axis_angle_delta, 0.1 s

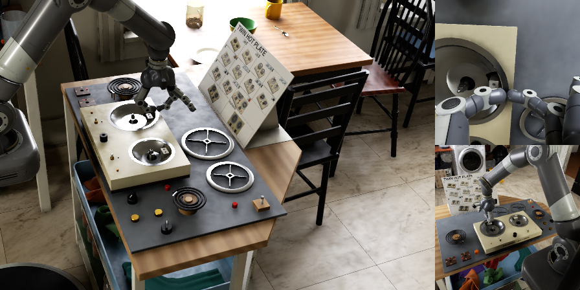R 599 140 944, 0 0 -100, 100 -7 0, 0, tips 0 -14 158, 30 117 164, 0 8 160, -30 118 162. Base. Camera -41 -1405 2050, 40 70 -59, 89 -45 8

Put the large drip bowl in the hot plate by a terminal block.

position: 0.0 0.0 -0.5; thumb: 0.0 0.3 -0.2; index: 0.0 0.3 -0.3; middle: 0.0 -0.2 -0.1; ring: 0.0 0.0 0.0
